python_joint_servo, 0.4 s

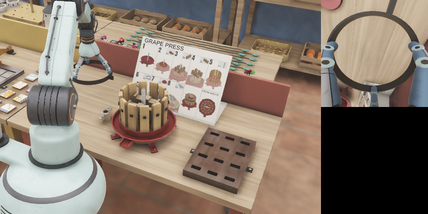R joints -27 45 76 -4 51 44, 531 273 107, 1 0 -100, 97 -25 1, 142, tips 0 -93 140, 78 43 142, -78 44 143. Torso joints 291. Base. Camera -660 -647 946, 74 35 -58, 44 -90 2
arm.servo_j([-0.463, 0.793, 1.334, -0.069, 0.897, 0.760])
arm.gripper.move(0.142)
arm.move_thumb(0.000, -0.093, 0.140)
arm.move_index(0.078, 0.043, 0.142)
arm.move_middle(-0.078, 0.044, 0.143)
torso.move(0.291)
base.move(0.000, 0.000, 0.000)

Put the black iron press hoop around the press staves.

arm.servo_j([-0.358, 0.524, 1.621, -0.054, 0.883, 0.647])
arm.move_thumb(0.000, -0.110, 0.128)
arm.move_index(0.094, 0.055, 0.130)
arm.move_middle(-0.094, 0.056, 0.130)
